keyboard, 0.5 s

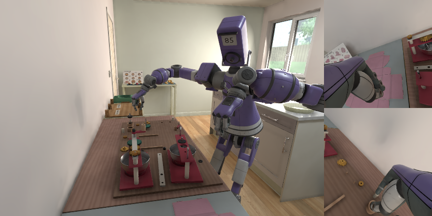R -167 350 1204, 1 100 -3, -88 -1 -48, 10, tips 15 29 124, 16 64 126, 6 44 74, -10 40 66. L 215 268 605, 0 100 0, 76 0 65, 0, tips 14 -40 124, 23 -47 125, 6 -49 125, -10 -41 61. Base. Camera 542, 0 28 96, 100 0 0

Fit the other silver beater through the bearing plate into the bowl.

R> a68 f6 w93 i1 e19 x1
